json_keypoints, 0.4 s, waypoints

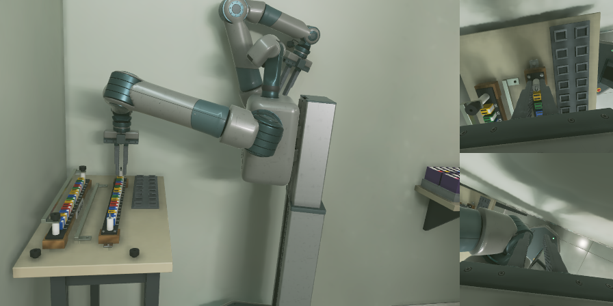R -7 -305 416, 33 -6 -94, -83 -50 -26, 30. L 607 -37 65, 0 1 -100, -96 -28 0, 16. Base. Camera 106 1353 545, 5 -97 -25, -99 -8 9
{"right": {"points": [-46.2, -298.4, 529.1, 14.2, -292.6, 422.5, -27.7, -317.5, 409.4]}, "left": {"points": [606.7, -38.0, 185.2, 589.3, -42.3, 65.1, 624.3, -32.2, 65.2]}, "base": [0.0, 0.0, 0.000]}

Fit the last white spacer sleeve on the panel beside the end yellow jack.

{"right": {"points": [-46.8, -298.2, 529.0, 13.6, -292.5, 422.5, -28.3, -317.5, 409.4]}, "left": {"points": [606.4, -37.8, 179.7, 596.9, -39.8, 59.7, 616.2, -34.2, 59.7]}, "base": [-0.1, -0.1, 0.000]}
